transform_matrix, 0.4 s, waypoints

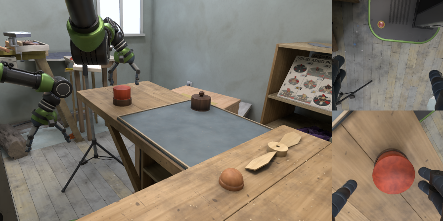R 451 226 907, -1 0 -100, -85 53 1, 96, tips 0 -57 145, 12 56 147, -12 56 147. L 101 222 699, 0 0 -100, -100 0 0, 126, tips 0 75 145, 12 -74 147, -12 -74 147. Base. Camera -68 -714 1196, 59 72 -37, 78 -62 4
right matrix: -0.533 -0.846 -0.014 0.451 -0.846 0.533 -0.001 0.226 0.008 0.012 -1.000 0.907; gripper: 0.096; thumb: 0.000 -0.057 0.145; index: 0.012 0.056 0.147; middle: -0.012 0.056 0.147
left matrix: 0.000 -1.000 0.000 0.101 -1.000 0.000 -0.004 0.222 0.004 0.000 -1.000 0.699; gripper: 0.126; thumb: 0.000 0.075 0.145; index: 0.012 -0.074 0.147; middle: -0.012 -0.074 0.147
base: 0.000 0.000 0.000

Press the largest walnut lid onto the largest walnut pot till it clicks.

right matrix: -0.534 -0.845 -0.010 0.565 -0.845 0.534 -0.003 0.110 0.008 0.007 -1.000 0.920; gripper: 0.097; thumb: 0.000 -0.058 0.145
left matrix: 0.000 -1.000 0.000 0.101 -1.000 0.000 -0.003 0.222 0.003 0.000 -1.000 0.699
